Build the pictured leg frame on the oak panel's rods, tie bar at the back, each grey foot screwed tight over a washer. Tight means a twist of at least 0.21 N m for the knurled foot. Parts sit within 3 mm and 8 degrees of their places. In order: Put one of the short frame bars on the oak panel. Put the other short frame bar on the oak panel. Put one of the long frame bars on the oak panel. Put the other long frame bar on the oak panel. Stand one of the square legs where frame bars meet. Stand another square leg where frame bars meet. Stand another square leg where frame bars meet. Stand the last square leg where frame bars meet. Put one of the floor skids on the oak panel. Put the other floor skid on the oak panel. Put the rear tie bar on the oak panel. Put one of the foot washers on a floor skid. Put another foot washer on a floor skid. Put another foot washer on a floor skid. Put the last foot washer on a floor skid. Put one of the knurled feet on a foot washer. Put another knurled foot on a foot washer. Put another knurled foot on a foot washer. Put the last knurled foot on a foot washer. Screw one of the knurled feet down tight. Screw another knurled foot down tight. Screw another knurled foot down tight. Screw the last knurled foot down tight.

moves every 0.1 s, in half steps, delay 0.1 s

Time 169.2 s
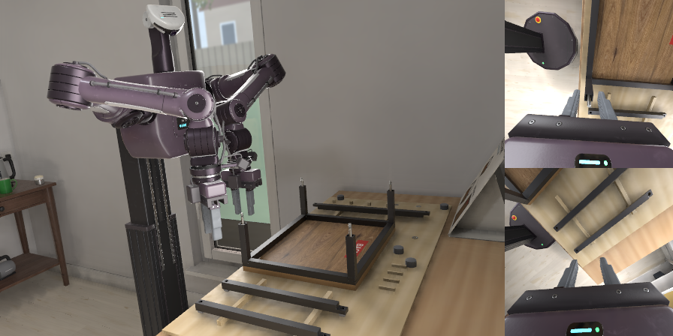C512 R473588477499600501531501405042e404494490 L488591549500600498585499448033e517492612

R550574472498570499500 L537446577e538460570
R549574474498568499500 L544462586502500501500e537466577
R544574476498564499500e568554505 L545474593e537478583
R539570478498556499500 L546482596e534486588
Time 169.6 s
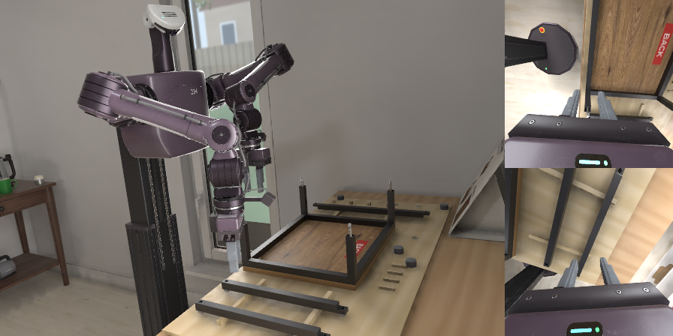C512 R484605470499600500480500402042e420503491 L497582567500600499585499448033e526484631

R531568481499548497500 L548486597e529488595
R526558486499538497500 L548486597
R518546491498526499500 L546486596
R511534496498516499500 L548488597502498501500
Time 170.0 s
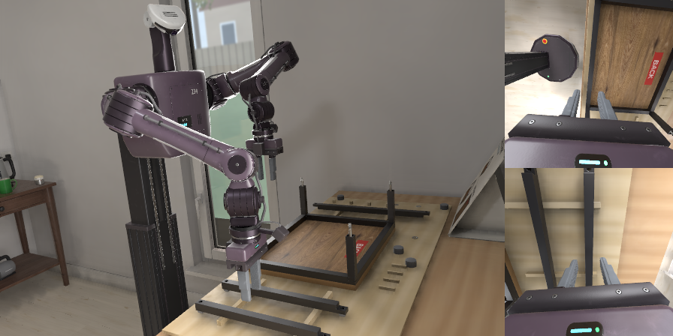C512 R490619466499600501452500412042e430513493 L508579588500600499585499448033e531482654

R504526500498510499500 L548488597e499498603
R502516501 L549488595
L547488594
L542490585
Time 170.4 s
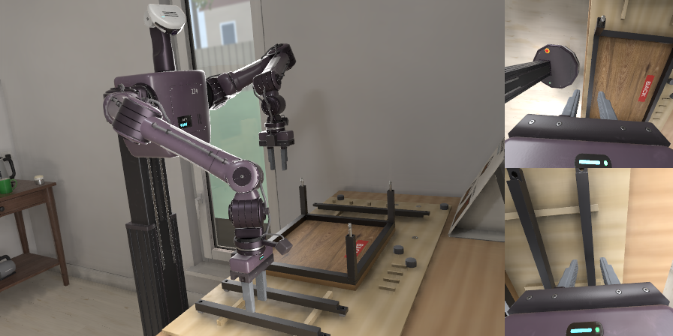C512 R491623466500600500448500414042e432516494 L519576609500600499586500449033e529483679

L535490571
L527492556
L518494541e485504533
L511496525
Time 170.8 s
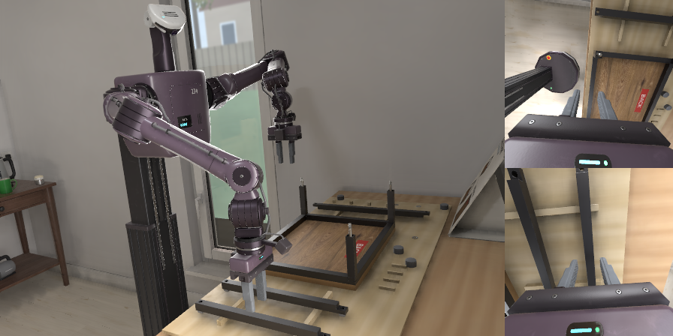C512 R491623466500600500449500414042e432516494 L526575621499600499586500449033e525486693

L504498511
hold
hold
hold
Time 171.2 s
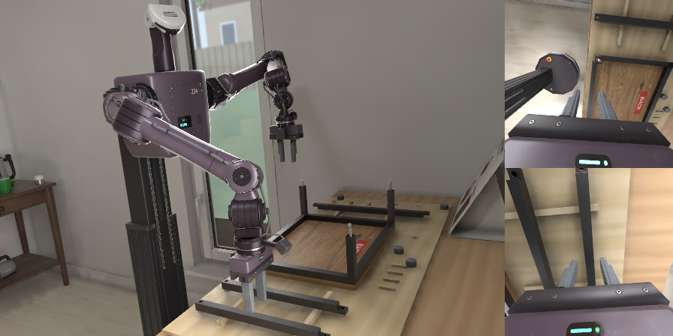C512 R491623466500600500449500414042e432516494 L527575622500600499586500449033e524486694

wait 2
L497498501
hold
L498500499
hold
L497498501
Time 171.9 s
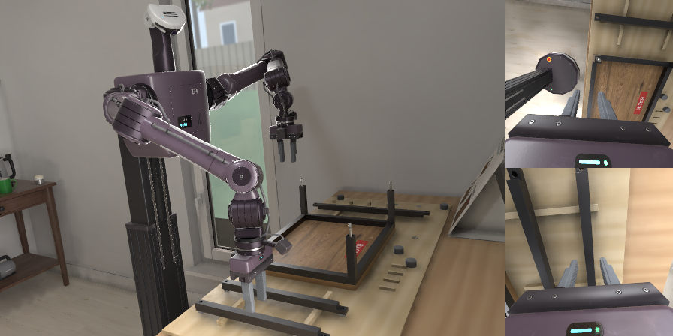C512 R491623466500600500449500414042e432516494 L527575622500600500586500449033e525486694

hold
hold
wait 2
R497508501
R497518501
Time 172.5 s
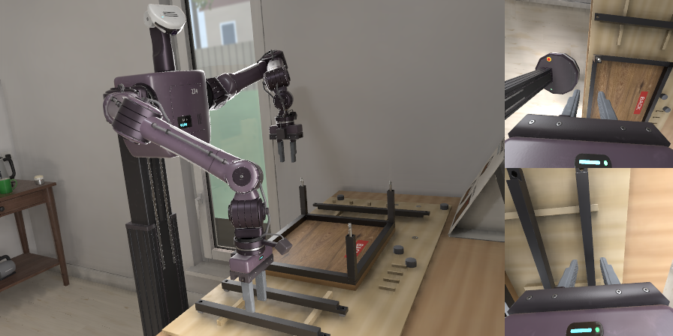C512 R491623466500600500448500414042e432516494 L526575622500600499586500449033e524486694

R497524503500502500500
R497524501
R497524501
R497524501
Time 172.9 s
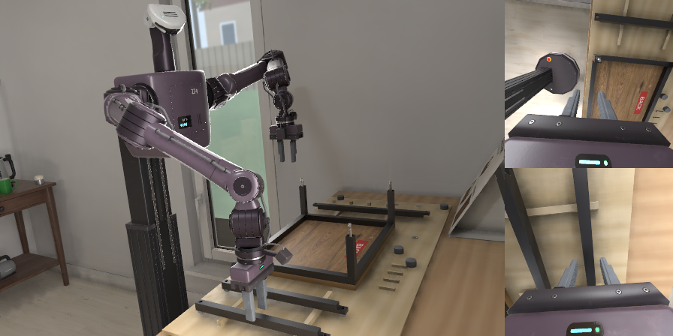C512 R490629466499600500448500415042e434520496 L526575622500600500586500449033e524486694

R498520504
R497514503
hold
R497500501
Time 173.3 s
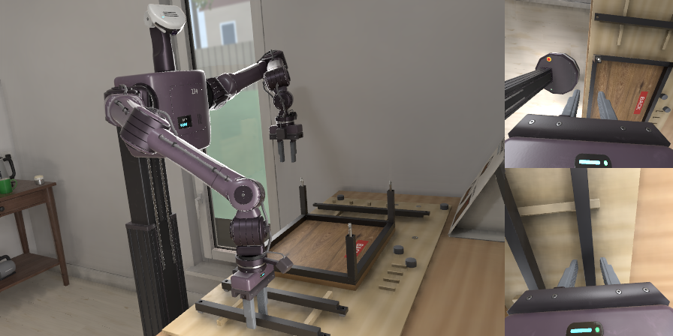C512 R490633466500600500448500415042e435522496 L526575622500600500586500449033e524486694

R499498502501500498460
R499498502501500498460
R497498501500500500460
hold
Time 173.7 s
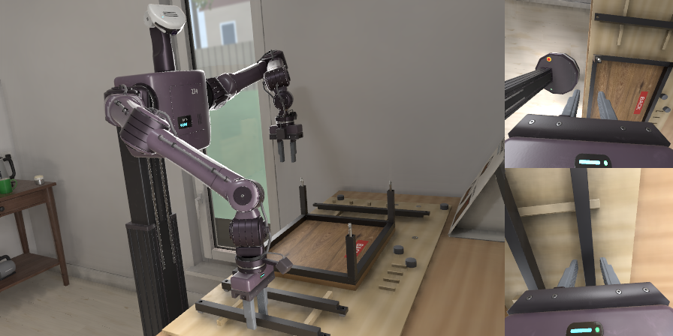C512 R491633466500600500448500415035e435522496 L526575622500600499586500449033e524486694

R497498503500500500465
hold
hold
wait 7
R499482506
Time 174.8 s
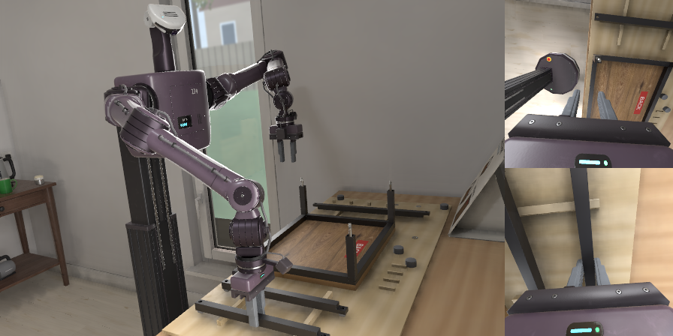C512 R490633466500600500448500415020e435522496 L526575622500600499586500449033e524486694

R504466515
R511452525
R514442537
R522430552
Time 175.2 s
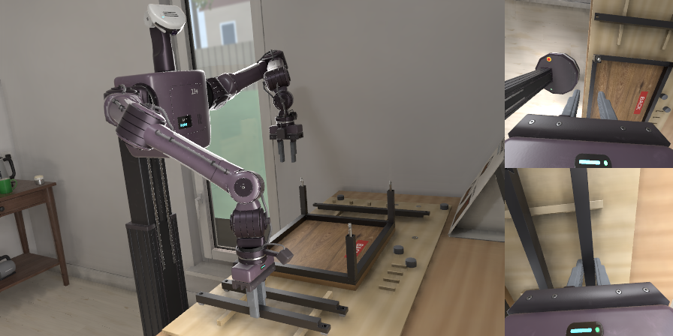C512 R492626469500600500448500415020e432516494 L526575622500600500586500449033e524486694

R530426564
R534426571
R534430575
R535432576
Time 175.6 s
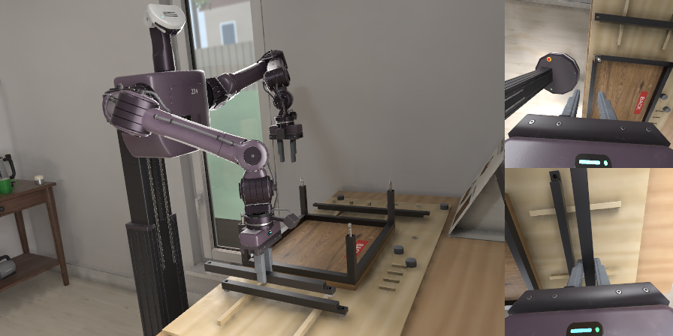C512 R499610483500600500448500415020e432509494 L526575622500600500586500449033e524486694

R534434575
R535432576e535462519
R535434578e541452526
R535440578e545450532
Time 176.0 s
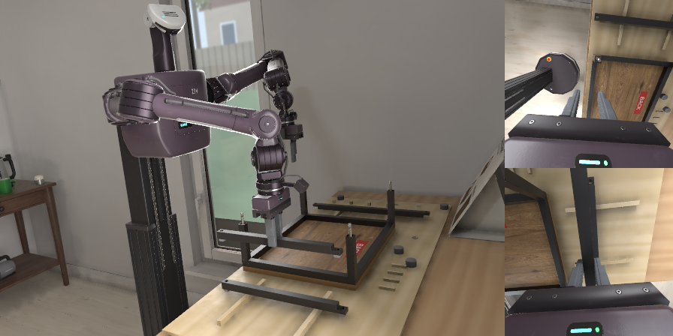C512 R508596500500600500448500415020e438501497 L527575622500600500586500449033e525486694

R534446575e544458534
R532458570e542472533
R525478560e539482531 L497500501
R517494543e530488525
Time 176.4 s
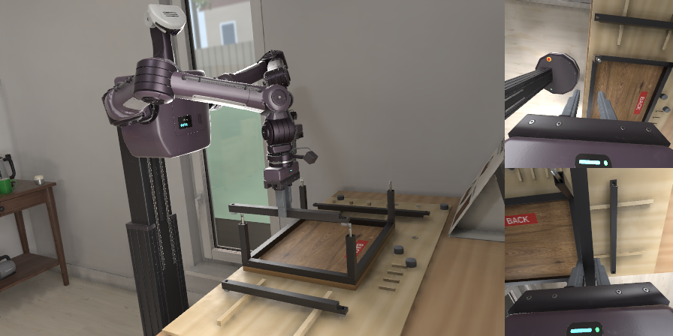C512 R515586516500600500448500415020e446493504 L527575622500600499586500449033e524486694

R513504530e526496521
R507512519e518506513
R501516507e514508509
Re509508504
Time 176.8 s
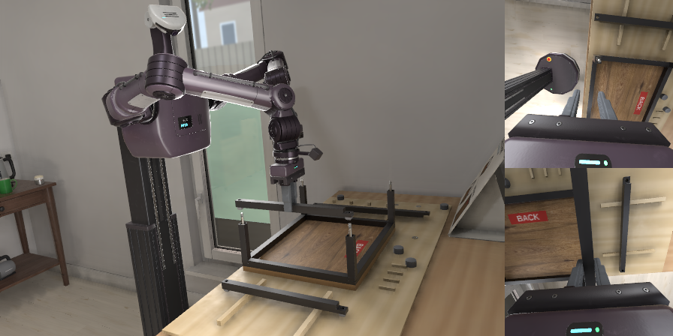C512 R518588522500600500448500415020e450493507 L527575622500600499586500449033e524486694

R497500501
hold
hold
hold
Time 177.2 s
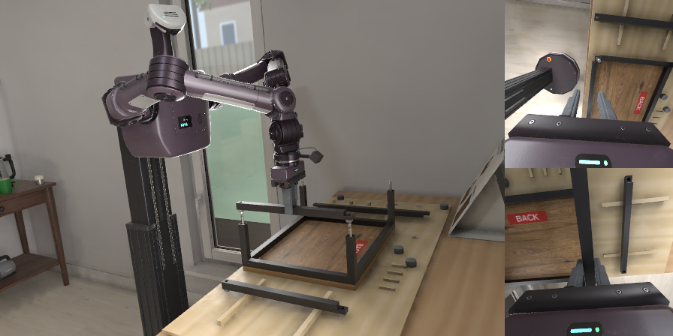C512 R518589522500600500448500415020e450494506 L527575622500600499586500449033e524486694

hold
R496498498
hold
R496498498
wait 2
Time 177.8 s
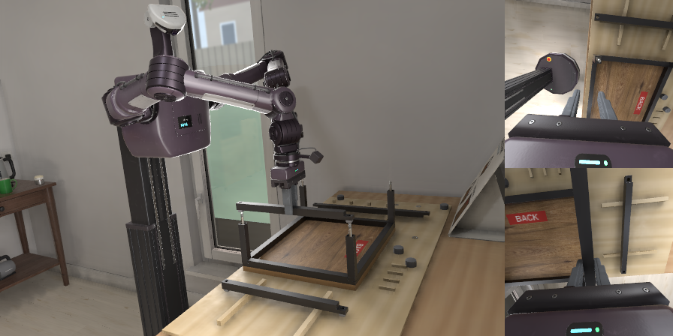C512 R518589521500600500448500415020e449494506 L527575622500600499586500449033e524486694

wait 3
R497498501
hold
R497502501
R497506501
R497510501
R496514500
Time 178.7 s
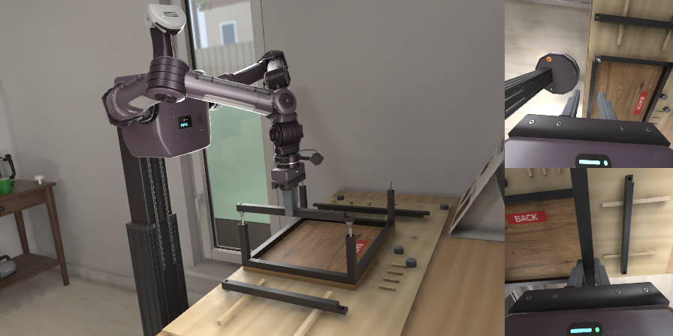C512 R519591522500600500448500415020e450495506 L527575622500600499586500449033e524486694

R496512500
R496506500
hold
R496498498
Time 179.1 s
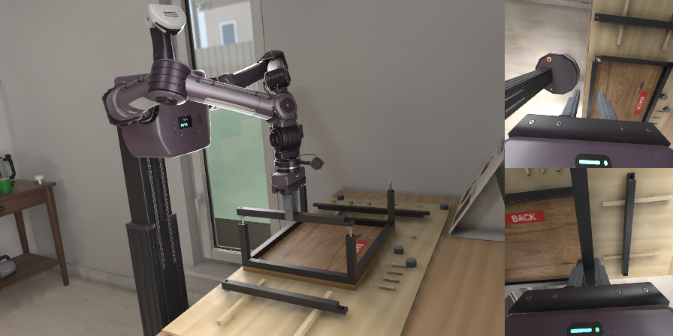C512 R518593521500600500448500415020e450496506 L527575622500600499586500449033e524486694

hold
R498498499
R499498502
R498498504
R497498503
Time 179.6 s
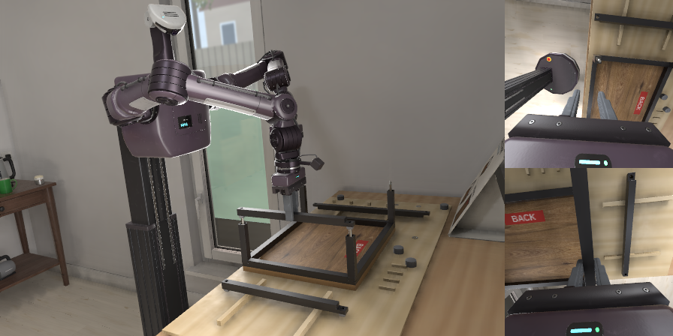C512 R519593522500600500448500415020e451496507 L527575622500600499586500449033e524486694

R495498502
R496500500
R496502498
R496502498
